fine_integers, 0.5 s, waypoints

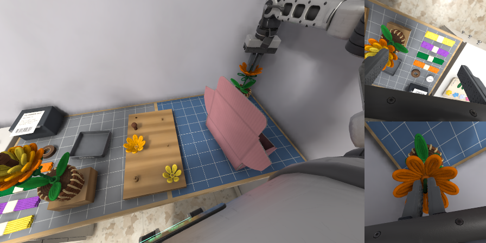R 506 -515 977, 0 0 -100, 47 88 0, 9. L 266 360 1156, 0 0 -100, 0 100 0, 110. Base. Head -22 52. Camera 110 -29 1299, 57 -24 -78, -38 -92 0
50573,-51542,97700,-7646,-30461,34,949,26586,35996,115601,4,31413,0,11000,0,0,0,-3918,9019

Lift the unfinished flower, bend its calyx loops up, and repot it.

50580,-51544,96495,-7639,-30472,44,975,26583,35999,115601,3,31413,0,11000,-18,0,1,-3904,9009
